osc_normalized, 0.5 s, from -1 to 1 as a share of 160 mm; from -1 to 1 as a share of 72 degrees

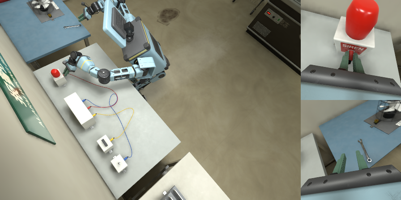R 547 -421 994, 82 -2 -57, -2 -100 1, 32. L 745 103 880, 66 30 -69, 41 -91 -1, 14. Base. Camera 399 1044 2186, -23 -38 -90, -96 26 13

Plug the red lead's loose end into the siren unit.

[0.000, 0.000, 0.000, 0.000, 0.000, 0.000, 0.43, -0.021, -0.013, 0.033, 0.005, 0.002, 0.006, 0.43, 0.000, 0.000, 0.000]
